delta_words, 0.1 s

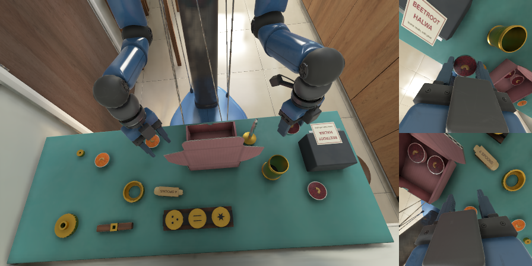R -176 544 216, 25 94 -24, -70 0 -72, 55. L 234 533 262, 5 99 -10, -86 -1 -51, 53. Base. Camera 658, -8 90 42, 100 8 0

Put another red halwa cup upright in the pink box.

R left 14 near 16 ccw 10 L left 26 down 1 away 41 tipaway 1 cw 2 close 1 B500500500
